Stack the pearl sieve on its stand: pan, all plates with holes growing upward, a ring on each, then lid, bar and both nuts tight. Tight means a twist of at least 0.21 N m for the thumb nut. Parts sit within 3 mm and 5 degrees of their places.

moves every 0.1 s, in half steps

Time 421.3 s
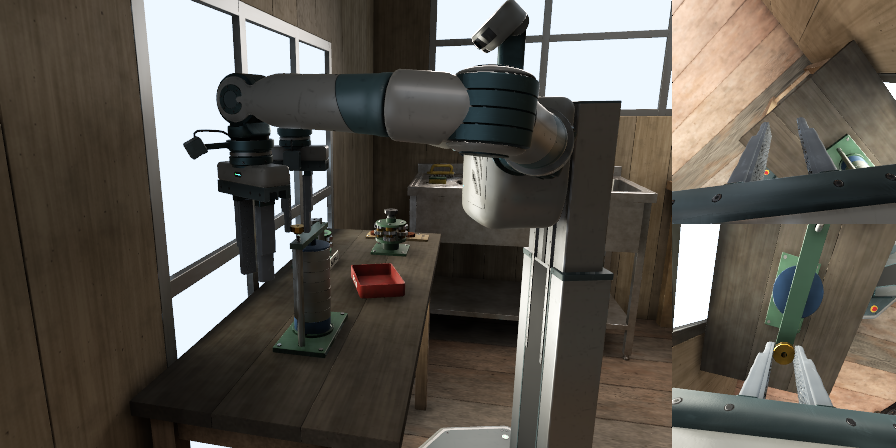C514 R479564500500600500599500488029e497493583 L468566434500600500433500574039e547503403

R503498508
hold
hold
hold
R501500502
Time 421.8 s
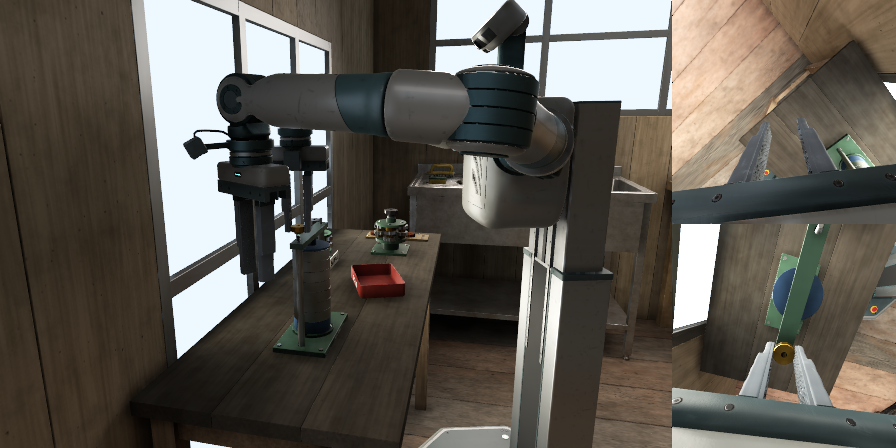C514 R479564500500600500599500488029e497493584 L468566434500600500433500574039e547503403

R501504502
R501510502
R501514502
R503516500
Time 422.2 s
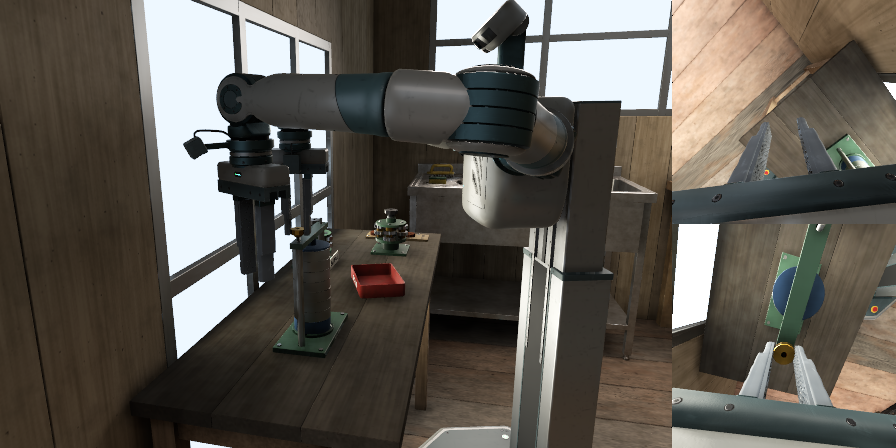C514 R479566500500600500599500488029e497494584 L468566434500600500433500574039e547503403

R502514503
R502508503
hold
hold
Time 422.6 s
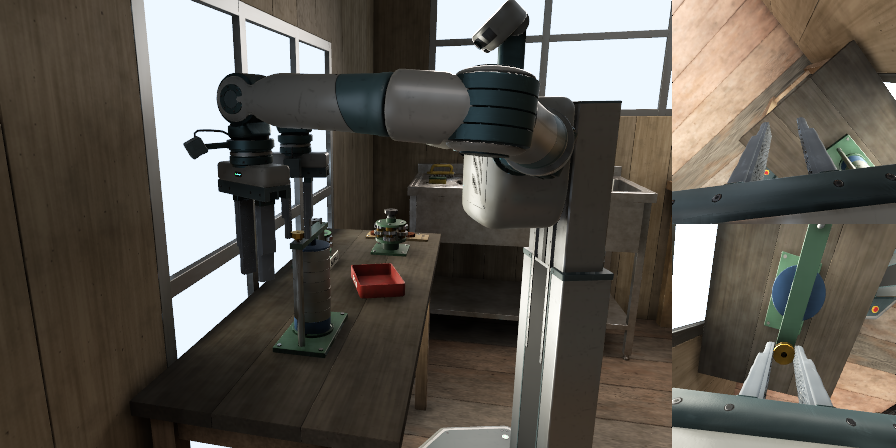C514 R479567500500600500599500488029e497495584 L468566434500600500433500574039e547503403

R501500502500500500519
hold
hold
R504498502
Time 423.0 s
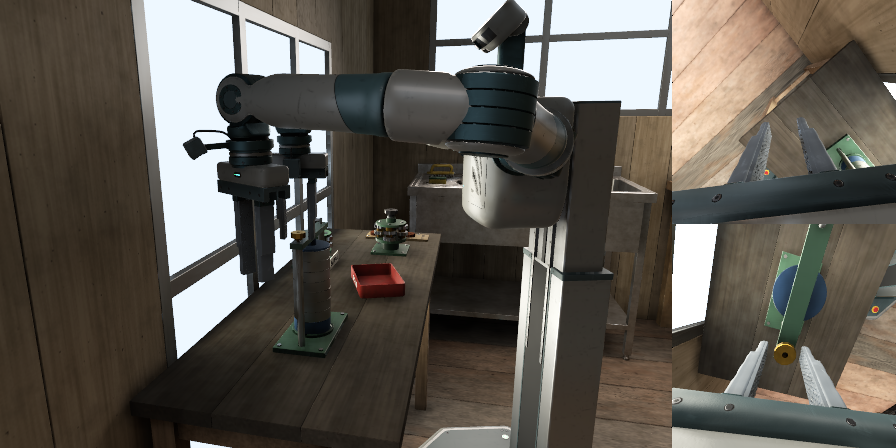C514 R479568500500600500599500488048e497496584 L468566434500600500433500574039e547503403

R504488502
R504472502
R503452510
R503440520
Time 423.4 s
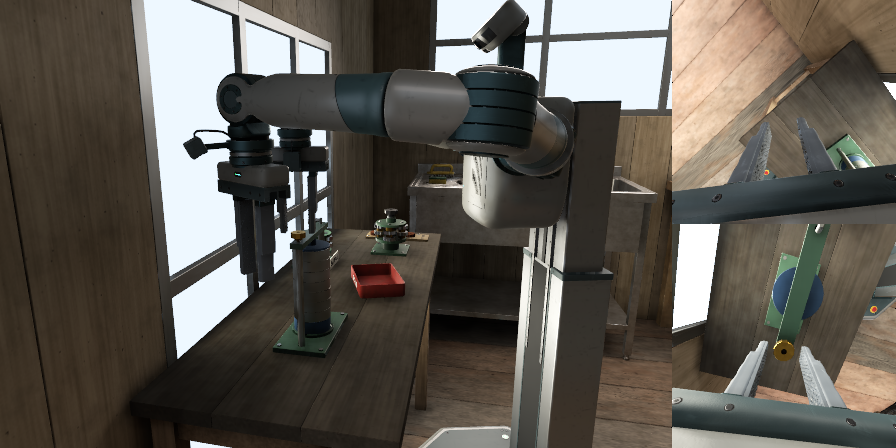C514 R479563501500600500599500488048e497494584 L468566434500600500433500574039e547503403

R503444548
R503462582e491470576
R506480612500502500500
R506494632
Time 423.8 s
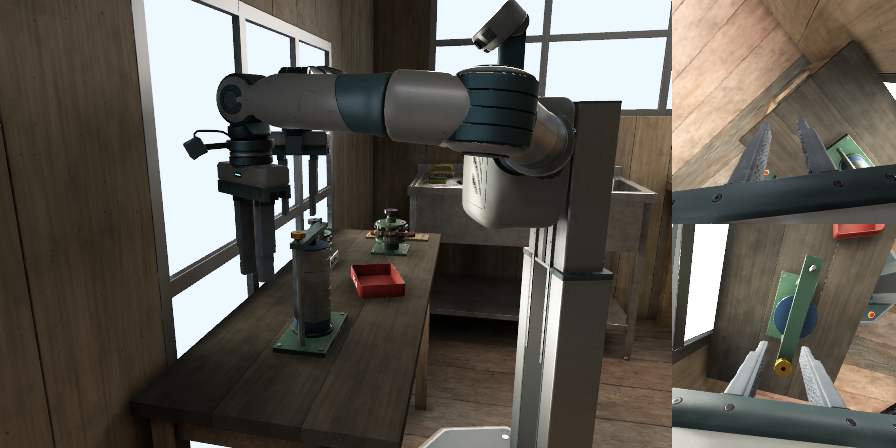C514 R479557514499600500599501488048e496488595 L468566434500600500433500574039e547503403

R506502640499504498537
R506504642
R507504644
R507504644502502499500
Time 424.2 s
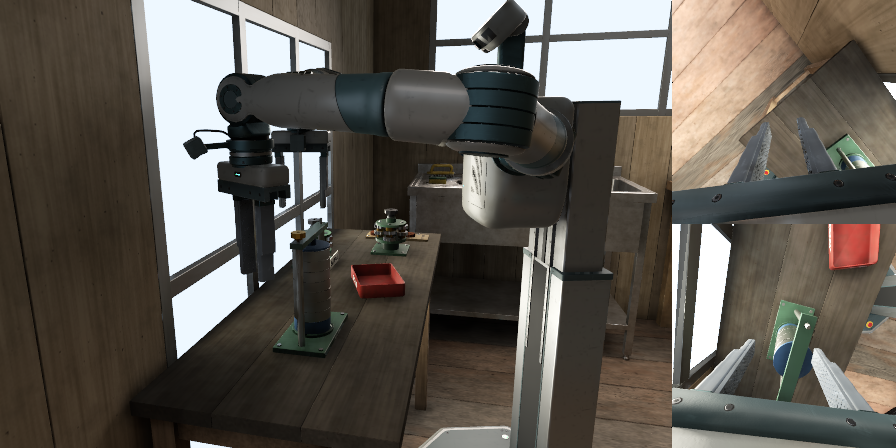C514 R480558537500600499599500486085e495487619 L468566434500600500433500574039e547503402

R507508644
R507514644502504499500e522510631
R507520644e528514629
R506524642e532520625
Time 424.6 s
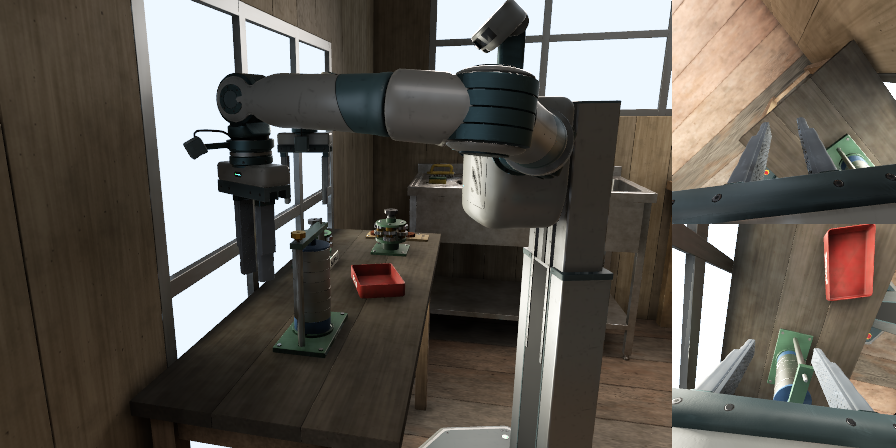C514 R480560558500600499599500485085e498489642 L468566434500600500433500574039e547503402

R506528640502502499500e537528624
R506530640502502499500e542528618
R506530640
R506530640500502500500
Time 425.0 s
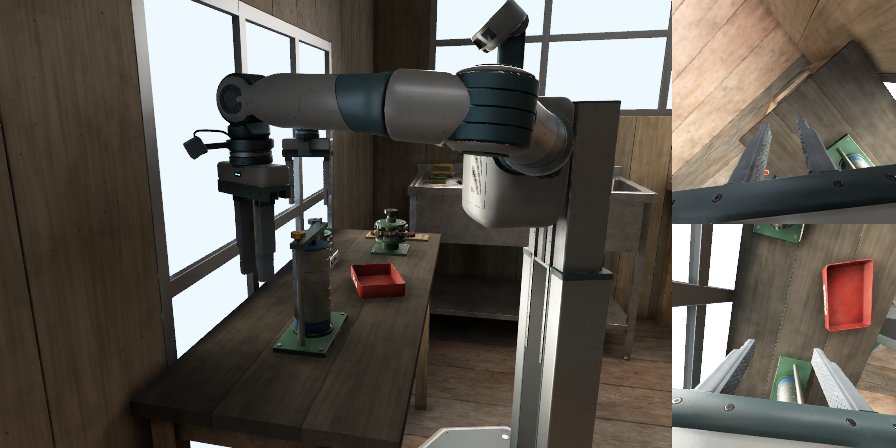C514 R480566584500600500599500484085e505493663 L468566434500600500433500574039e548503402

R509530640500504500500
R507530641
R507530641e573534603
R506530640502502499500e577528595
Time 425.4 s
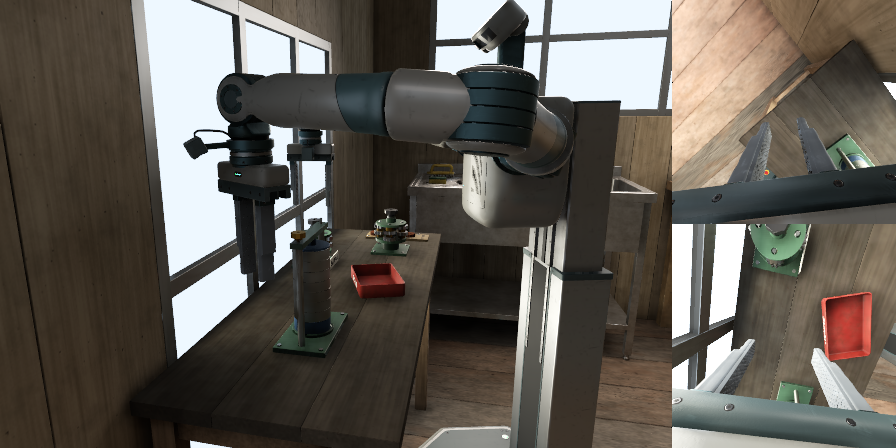C514 R481571607500600499598500482085e516499682 L468566434500600500433500574039e548503402

R506530640
R506528640502504499500
R506528640
R506530640
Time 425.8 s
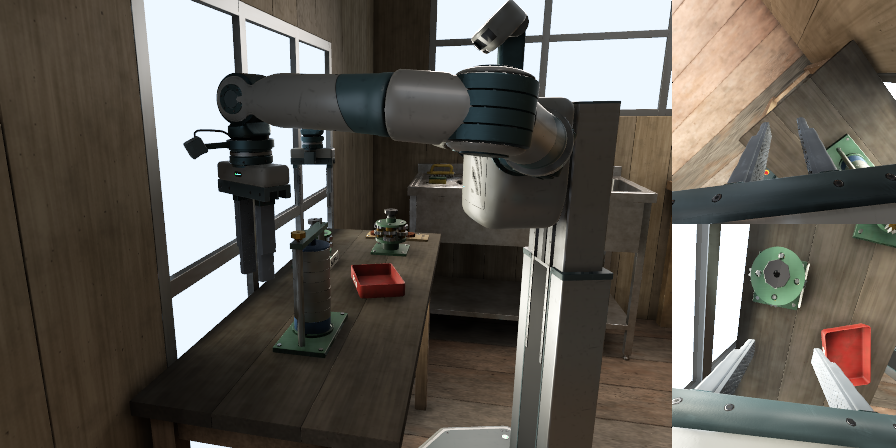C514 R481575627500600499598500481085e531504697 L468566434500600500433500574039e547503402

R506530640501502502500
R505530638e580530555 L503498500
R505530638501504502500e577524548
R506530640
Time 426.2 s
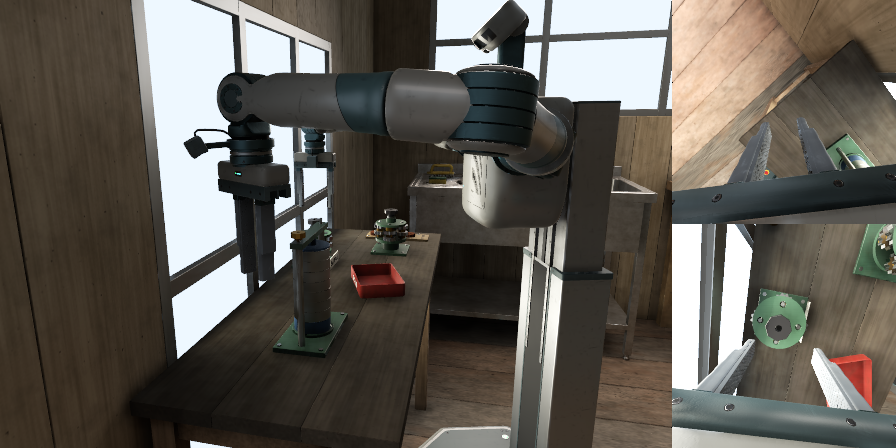C514 R482581653500600499598500479085e545510708 L468565434500600500433500574039e547503402

R505536635
R507550631502502499500
R507564624502502499500
R505574618
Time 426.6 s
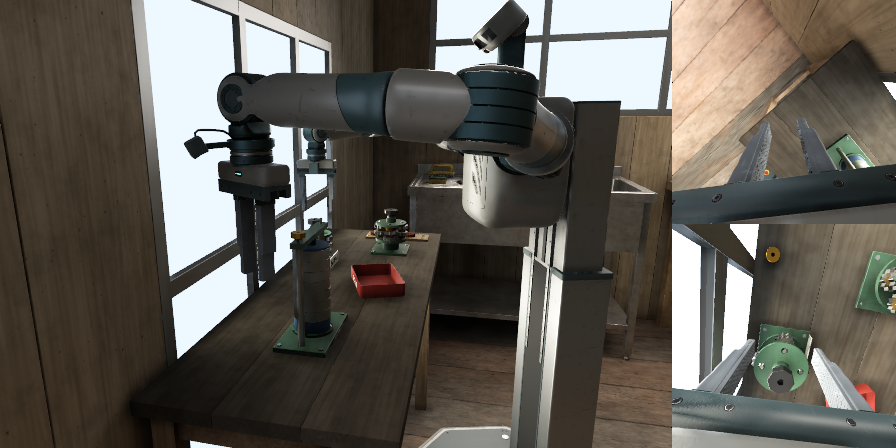C514 R482590674501600499598499478085e557515713 L468565434500600500433500574039e547503402

R504582614501502502500
R505584611501502502500
R505586611e522520506
R506584612501502502500e515518507
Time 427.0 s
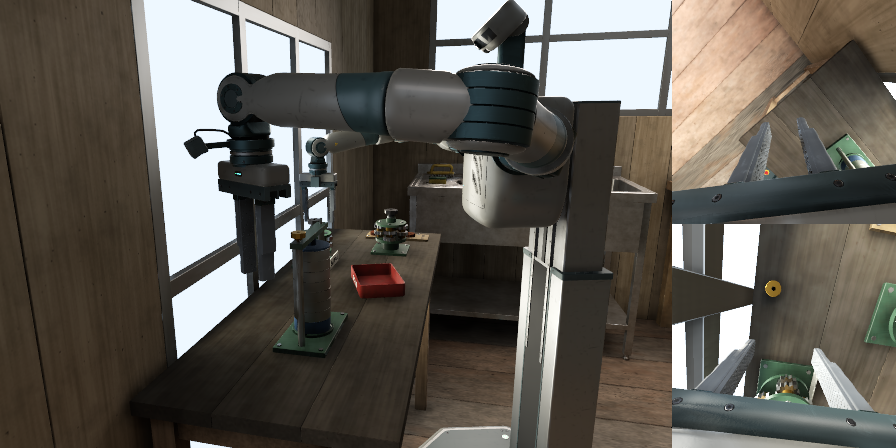C514 R483605693501600499597499477085e563520716 L468565434500600500433500574039e547503402

R506584610501502502500e505514504
R505580605
R505568591501502502500
R504550569
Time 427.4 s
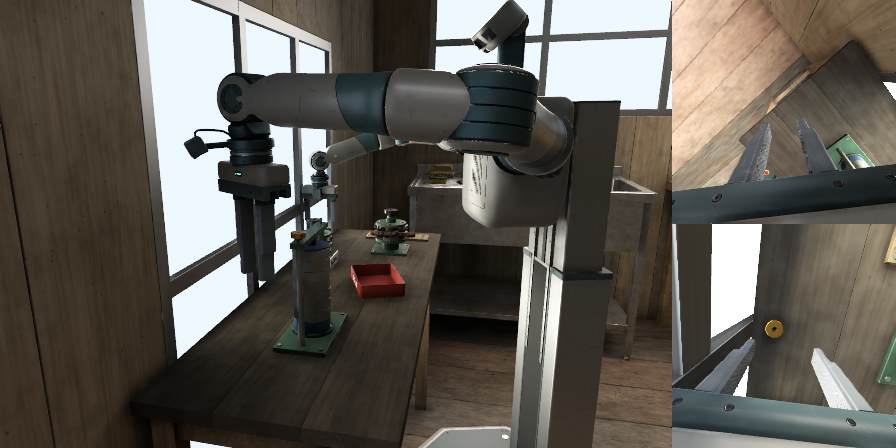C514 R483618710500600499597499476085e564522716 L468565434500600500433500574039e547503402

R504532542503502500500
R503514520
hold
R501498502
hold
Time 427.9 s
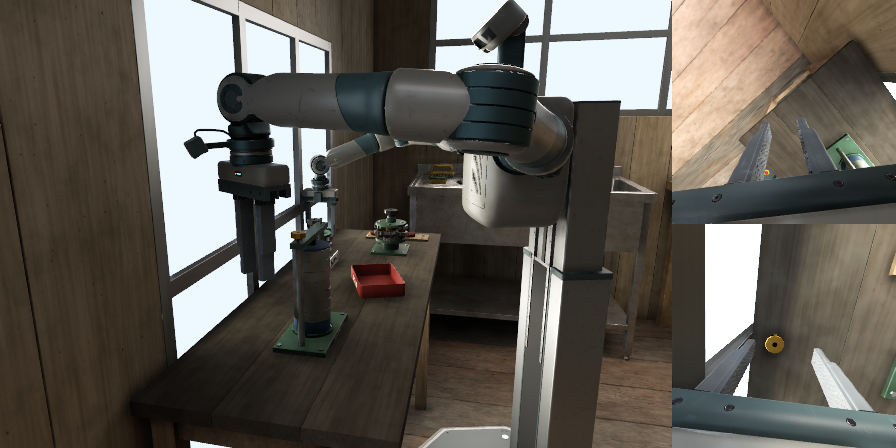C514 R483621714500600500597500475085e563523716 L468565434500600500433500574039e547503402

hold
hold
hold
R501498494
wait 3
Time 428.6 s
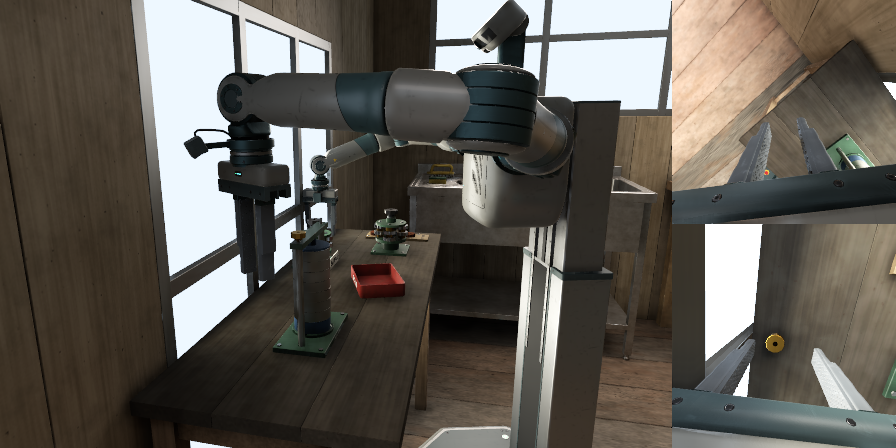C514 R483621713500600500597500475085e563523716 L468565434500600500433500574039e547503402

hold
R503514498
R504530499
R504544499
R504546499
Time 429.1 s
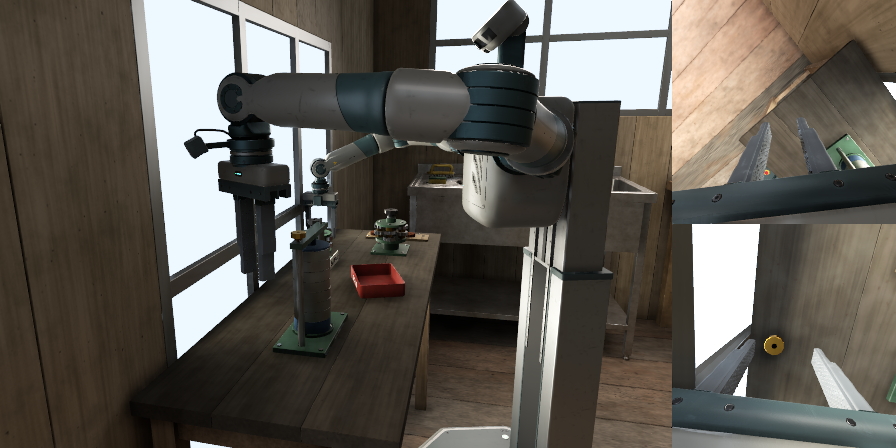C514 R483625713500600500597500475085e562524716 L468565434500600500433500574039e547503402

R502538499
R502528499
R502514499
hold
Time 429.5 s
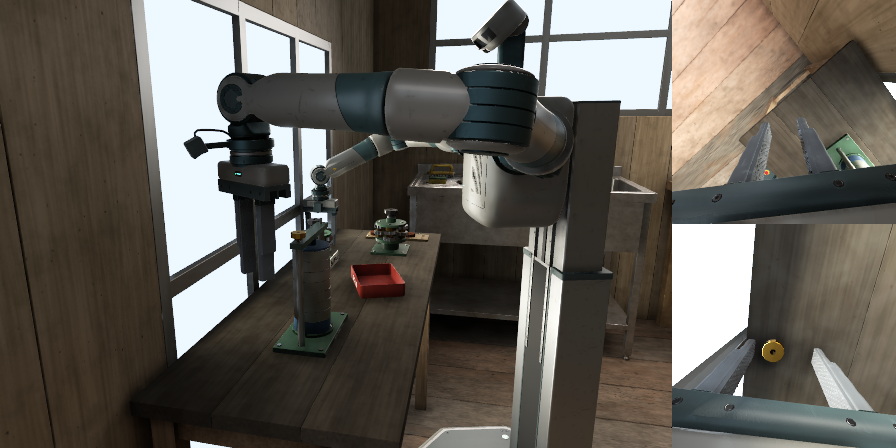C514 R483631713500600500597500475085e560526715 L468565434500600500433500574039e547503402

hold
hold
R502498499500500500460
R500498500500500500460
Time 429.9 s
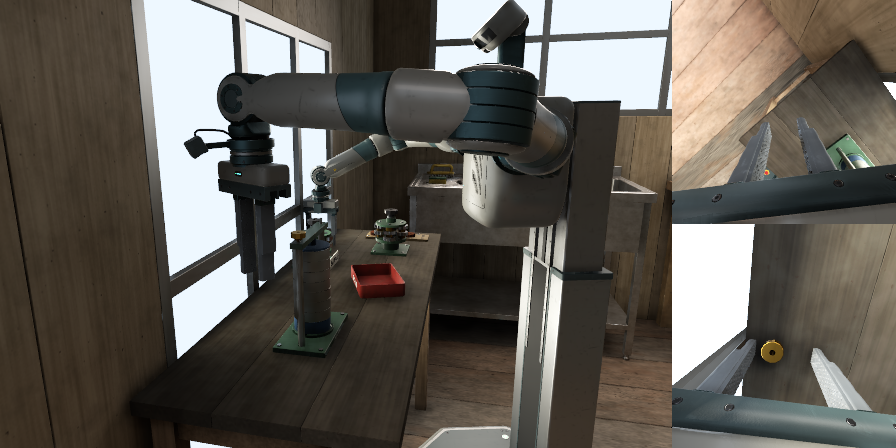C514 R483631713500600500597500475068e560526715 L468565434500600500433500574039e547503402

R500498500500500500460
R502498499500500500460
R502498499500500500490
R502498499500500500490
R502494499500500500490
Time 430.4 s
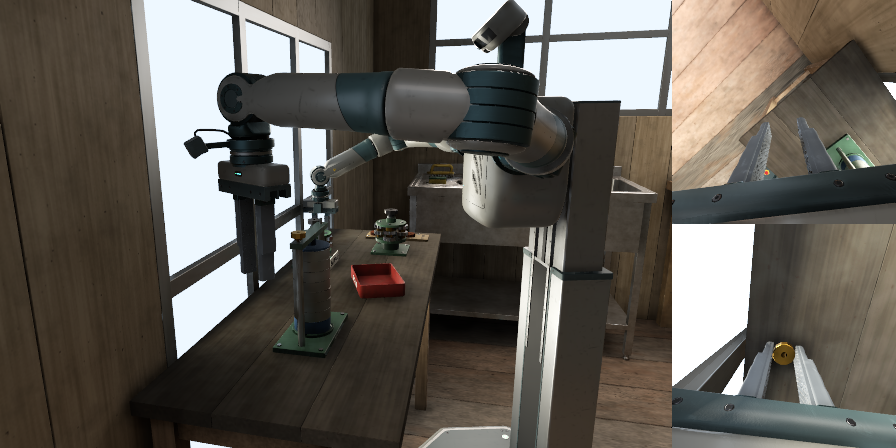C514 R483631713501600500597499475031e560526715 L468565434500600500433500574039e547503402

R502480496 L502498503500494500500
R502460486 L503498508500486500500
R503436460 L506496515500474500500
R506416434 L507496520500462500500
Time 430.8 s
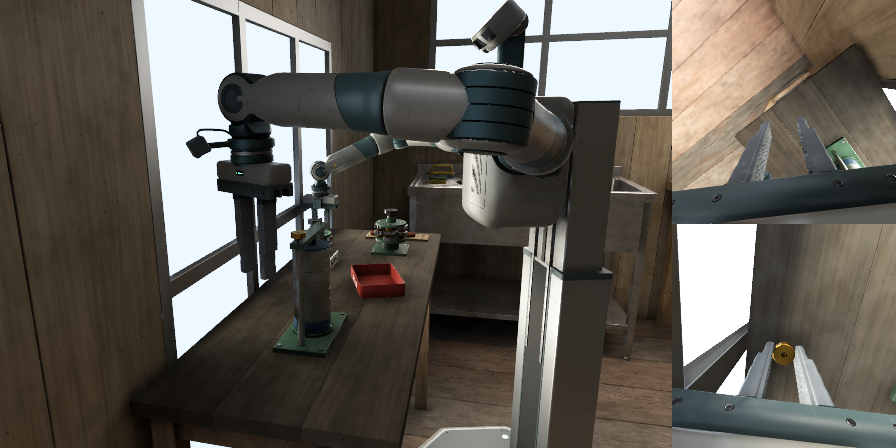C514 R483625710500600500597500475031e562525715 L468565436500600500426500567039e547503403

R505406409 L508496524500454500500
R506402396 L507496527500452500500
R505404392e492474499 L507496527500450500500e492486509
R505404392498496501500e486472495 L506496528500450500500e493486508
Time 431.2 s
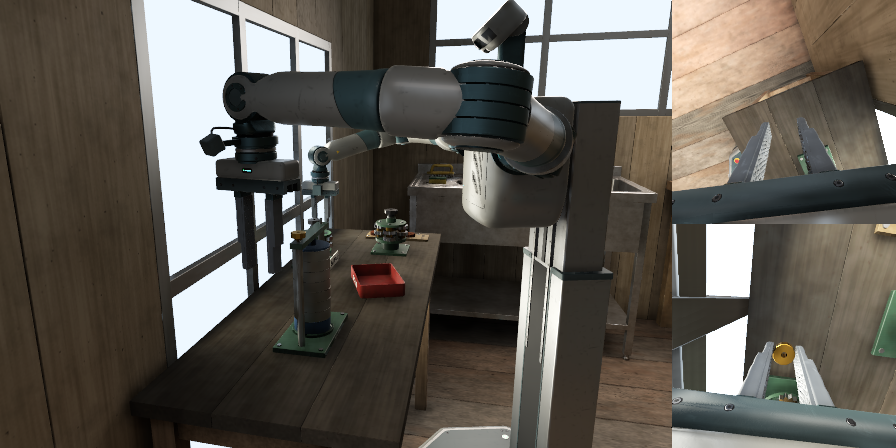C514 R484609693500600501597500475031e564521716 L469565441500600500410500544039e546502403

R507404391497490500500 L507496527500450500500
R507404391499484498500 L509494528500450500508
R505404389499478498500 L509494528500450500500
R506408386500476500500 L507496530501450502500
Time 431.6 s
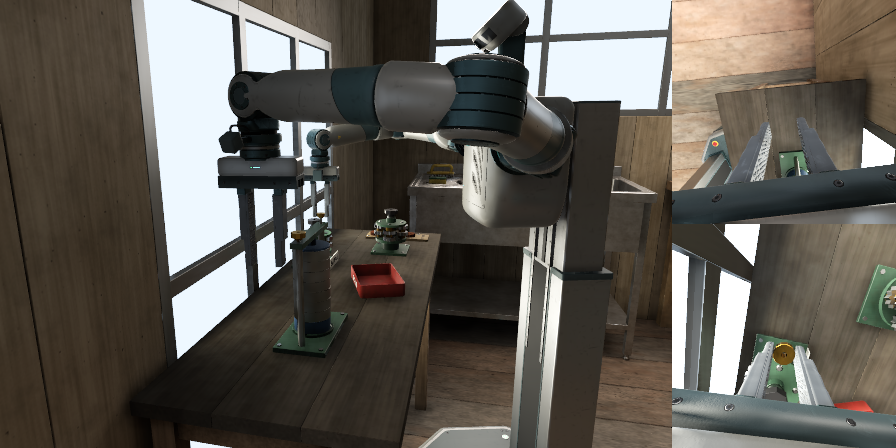C514 R484595677500600500598500483031e560517715 L470564445500600500402500520039e545500405

R507422381500472500500 L506496528501450502500
R508438372500470500500e437468472 L507496527500450500500
R508452365499470498500e423468462 L507494527500450500500
R507460361499468498500e414468454 L509496528500452500500
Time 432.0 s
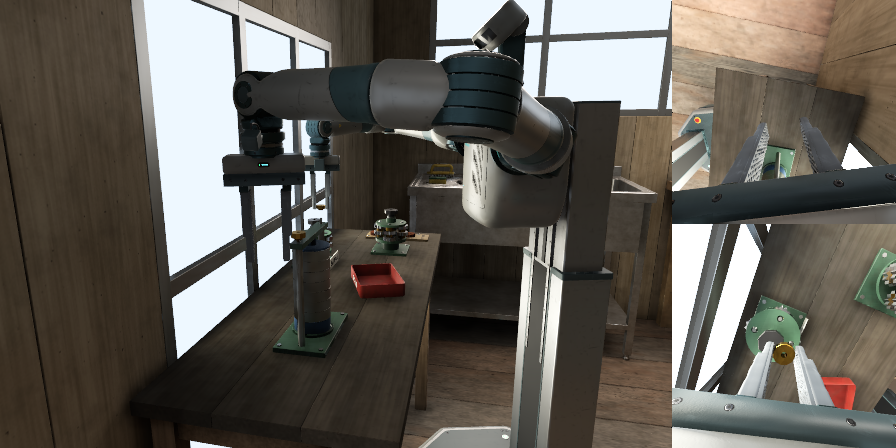C514 R485583654500600501600500501031e551512711 L471564450500600500401500488047e544499406

R506466359499468498500e409468448 L507496527500450500500
R507468361497468500500e410468442 L509496528500450500500
R507466361498468501500 L507494530501450502500
R508466360498466501500 L507494530501450502500
